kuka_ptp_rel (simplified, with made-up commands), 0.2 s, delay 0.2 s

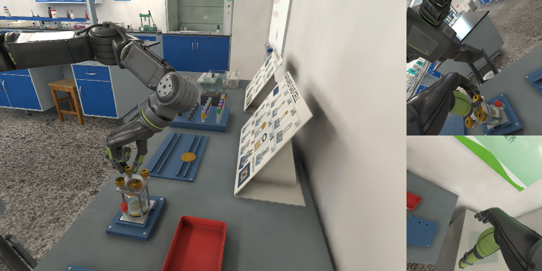R joints 116 37 -76 95 82 -98 56, 502 -149 423, 0 0 -100, 100 0 0, 96, tips 15 -12 123, 21 106 124, 4 106 125, -13 107 122, -28 104 102. L joints 96 44 -109 72 132 -105 -136, 437 273 136, -5 -13 -99, 94 33 -9, 11, tips 14 -35 124, 24 -61 126, 6 -60 125, -9 -40 61, -21 -40 55. Torso joints 453. Base. Camera 787 -55 467, -38 79 -48, 90 44 1

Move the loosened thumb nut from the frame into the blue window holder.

R: PTP_REL {A1 -0.14, A2 0.03, A3 -0.06, A4 0.02, A5 -0.09, A6 0.12, A7 -0.01}
L: PTP_REL {A1 0.91, A2 9.60, A3 0.65, A4 10.38, A5 -1.12, A6 16.21, A7 19.41}
L: GRIP(0.0)
L: SET_thumb({thumb_x -0.1, thumb_y -1.0, thumb_z -0.9})
L: SET_index({index_x -1.0, index_y 2.4, index_z -1.5})
L: SET_ring({ring_x -0.9, ring_y -0.9, ring_z -1.6})
L: SET_little({little_x -0.3, little_y -0.8, little_z -1.1})
SET_torso({t1 0.9})
